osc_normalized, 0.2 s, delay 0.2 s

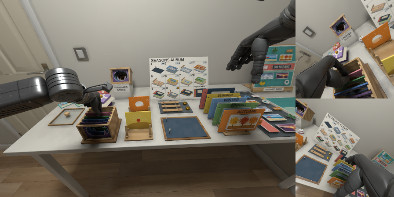R 531 -242 306, 0 0 -100, 100 0 0, 96, tips 15 -12 123, 21 106 124, 4 106 125, -13 107 122, -28 104 102. L 519 283 116, 6 4 -100, -95 -30 -6, 0, tips 15 -38 124, 24 -50 125, 7 -53 124, -10 -43 56, -22 -42 51. Base. Camera 184 11 416, 84 11 -54, 11 -99 -2

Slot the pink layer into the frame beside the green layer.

[0.000, 0.000, 0.000, 0.000, 0.000, 0.000, -1.00, 0.000, 0.000, 0.000, 0.000, 0.000, 0.000, 0.000, 0.000, 0.000, 0.000, 0.000, 0.000, 0.000, 0.000, 0.000, -0.001, 0.000, -0.015, 0.000, 0.000, 0.000, 1.00, -0.022, 0.107, 0.037, 0.010, -0.032, 0.013, 0.005, -0.036, 0.023, 0.000, 0.000, 0.000, 0.000, 0.000, 0.000, 0.000, 0.000, 0.000]
